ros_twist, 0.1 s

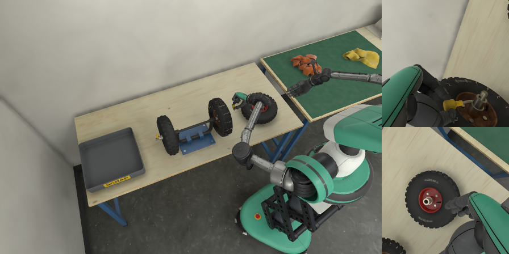R 488 -266 303, 37 81 -46, 22 -55 -80, 96, tips 15 -8 124, 21 102 125, 4 102 125, -12 103 122, -28 101 104. L 606 67 268, 24 51 -83, -93 37 -3, 5, tips 15 -32 124, 16 -59 126, 6 -45 63, -10 -43 55, -22 -42 50. Base. Camera -35 782 1462, 47 -29 -84, -55 -83 -2

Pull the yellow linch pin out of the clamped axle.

right_twist: {linear: {x: 0.000, y: 0.000, z: 0.000}, angular: {x: 0.00, y: 0.00, z: 0.00}}
right_gripper: {position: 0.096}
right_thumb: {thumb_x: 0.000, thumb_y: 0.000, thumb_z: 0.000}
right_index: {index_x: 0.000, index_y: 0.000, index_z: 0.000}
right_middle: {middle_x: 0.000, middle_y: 0.000, middle_z: 0.000}
right_ring: {ring_x: 0.000, ring_y: 0.000, ring_z: 0.000}
right_little: {little_x: 0.000, little_y: 0.000, little_z: 0.000}
left_twist: {linear: {x: -0.067, y: 0.014, z: 0.110}, angular: {x: -0.70, y: 0.19, z: -0.01}}
left_gripper: {position: 0.000}
left_thumb: {thumb_x: 0.000, thumb_y: 0.000, thumb_z: 0.000}
left_index: {index_x: -0.005, index_y: -0.009, index_z: 0.005}
left_middle: {middle_x: 0.000, middle_y: 0.000, middle_z: 0.000}
left_ring: {ring_x: 0.000, ring_y: 0.000, ring_z: 0.000}
left_little: {little_x: 0.000, little_y: 0.000, little_z: 0.000}
cmd_vel: {linear: {x: 0.000, y: 0.000}, angular: {z: 0.00}}
